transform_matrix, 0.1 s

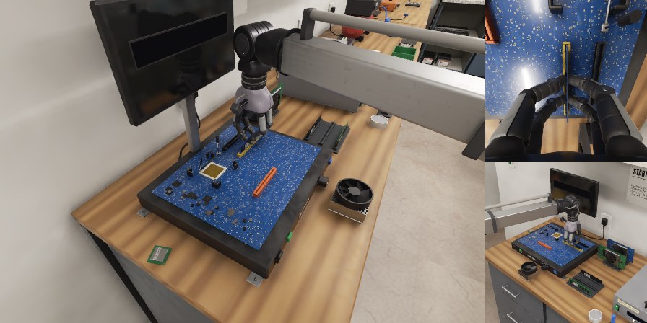R 1024 -320 76, 1 -1 -100, 100 2 1, 0, tips 19 -4 145, 18 9 146, -18 8 146, -18 -5 145. Camera 745 184 476, 40 -65 -65, -85 -52 -1
matrix: -0.019 1.000 0.007 1.024 1.000 0.019 -0.014 -0.320 -0.014 0.007 -1.000 0.076; gripper: 0.000; thumb: 0.019 -0.004 0.145; index: 0.018 0.009 0.146; middle: -0.018 0.008 0.146; ring: -0.018 -0.005 0.145

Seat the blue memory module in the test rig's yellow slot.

matrix: -0.017 1.000 0.006 1.024 1.000 0.017 -0.018 -0.320 -0.018 0.006 -1.000 0.076; thumb: 0.019 -0.003 0.145; index: 0.018 0.008 0.146; middle: -0.018 0.007 0.146; ring: -0.018 -0.004 0.145
